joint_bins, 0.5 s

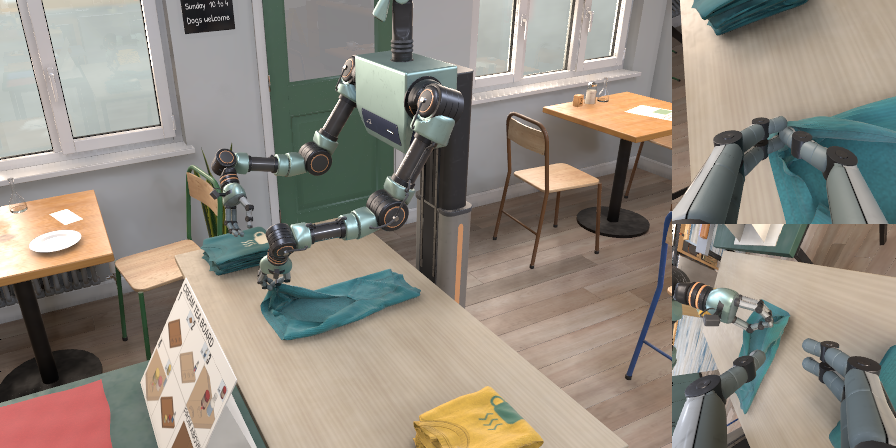R joints 26 4 77 51 -99 71, 558 -100 196, 1 73 -69, 47 -61 -64, 40, tips 0 -29 146, 12 28 147, -12 28 147. L joints 22 -5 69 26 -90 -18, 536 77 81, 0 -52 -86, -94 29 -17, 0, tips 0 4 142, 12 -5 145, -12 -5 145. Torso joints 821. Base. Camera 997 1612 1035, -36 -82 -43, -91 42 -4

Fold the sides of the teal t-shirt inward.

128 128 128 128 128 128 82 128 128 128 128 128 128 128 128 128 133 132 126 108 124 105 0 128 128 128 128 128 128 128 128 128 128 128 128 128
